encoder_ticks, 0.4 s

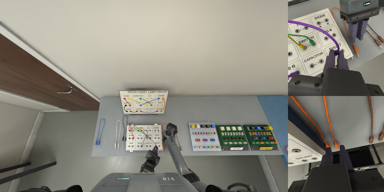R joints -17 -2 -11 77 45 -96 -30, 132 -207 49, -57 5 -82, -9 -100 0, 20. L joints -37 3 -56 86 32 -13 -17, 97 -98 116, 52 -36 -77, -57 -82 0, 10. Torso joints 728. Base. Head 0 69. Camera 216 0 1016, 36 0 -93, 0 -100 0
1857,2024,1924,2919,2565,954,1710,20,1622,2078,1415,3026,2415,1900,1858,10,728,0,0,2048,2047,2830

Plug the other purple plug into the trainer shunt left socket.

1857,2024,1924,2918,2564,954,1709,20,1649,2059,1430,2951,2390,1935,1892,0,728,0,0,2048,2047,2830
